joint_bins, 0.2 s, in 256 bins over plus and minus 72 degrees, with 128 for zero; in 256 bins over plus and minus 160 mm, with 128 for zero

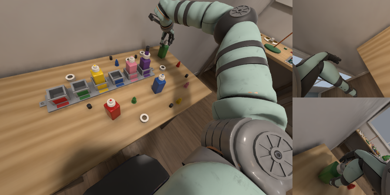R joints 118 73 -117 63 -125 93 -110, 643 -526 87, 0 0 -100, 11 -99 0, 55, tips 13 6 105, 18 73 106, 3 73 105. L joints 117 115 -61 120 131 -112 87, 441 387 285, 0 1 -100, -95 -30 0, 81, tips 13 10 103, 18 -89 104, 3 -90 105. Torso joints 119. Base. Camera 216 -47 406, 38 -41 -83, -53 -83 17

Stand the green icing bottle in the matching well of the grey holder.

125 128 129 129 128 126 131 107 128 134 128 128 122 128 128 121 128 128 128 128 128 128 128 128 255 128 128 128 128 128 128 128 128 128 128 128 128 128
